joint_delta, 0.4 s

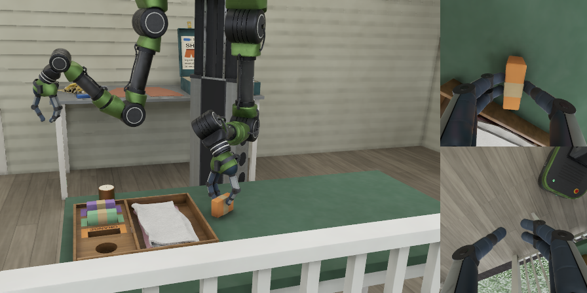R joints 28 8 128 -22 -101 -156, 424 -451 204, 0 0 -100, -45 89 0, 23, tips 0 -20 145, 12 19 147, -12 19 147. L joints 9 -12 121 -39 -96 -114, 381 337 52, 0 0 -100, 10 99 0, 25, tips 0 21 145, 12 -20 147, -12 -21 147. Torso joints 629. Base. Camera 1411 967 575, -81 -51 -28, -54 84 3

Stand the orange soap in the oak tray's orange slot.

R500500499500500500499t500500500i500500500m500500500 L463583544482399423484t500491497i500508498m500507498 B500500500
